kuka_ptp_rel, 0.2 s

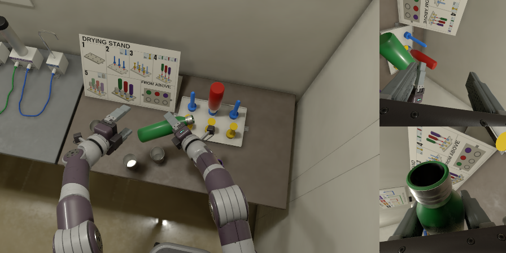R joints -25 43 16 87 148 36 99, 611 142 1052, 66 65 -39, -14 -40 -91, 60. L joints 29 -13 49 92 91 44 163, 528 272 1192, 84 -33 -44, 48 5 87, 84. Torso joints 750. Base. Camera 154 9 2193, 37 5 -93, 19 -98 2

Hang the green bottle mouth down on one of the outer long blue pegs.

R: PTP_REL {A1 2.61, A2 -3.61, A3 -0.38, A4 4.53, A5 -1.20, A6 0.25, A7 13.04}
R: GRIP(54.0)
L: PTP_REL {A1 -0.70, A2 -0.29, A3 0.84, A4 0.16, A5 1.19, A6 -0.52, A7 -1.04}
